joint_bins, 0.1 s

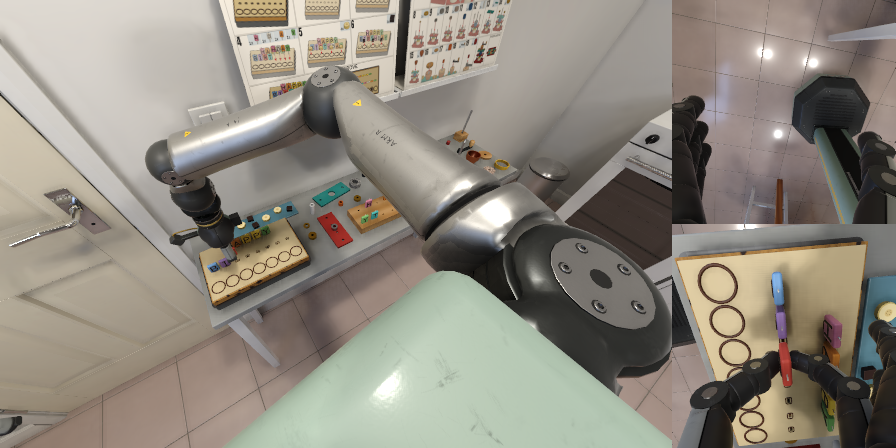R joints 97 11 -110 82 -72 6 168, 574 -38 99, 6 -1 -100, 99 -12 6, 1, tips 0 -9 144, 23 77 145, 0 9 145, -23 87 141. L joints -9 123 16 134 -69 25 -124, 368 366 260, 0 0 -100, 0 -100 0, 126, tips 0 76 145, 23 -74 147, 0 -74 147, -23 -74 147. Torso joints 740. Base. Head -37 51. Camera 115 -44 661, 50 -39 -77, -61 -80 0

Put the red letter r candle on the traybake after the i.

128 129 128 129 128 128 128 0 128 128 128 128 128 128 128 128 128 128 128 128 128 128 128 128 128 128 128 255 128 128 128 128 128 128 128 128 128 128 128 128 128 128 128 128 128 128
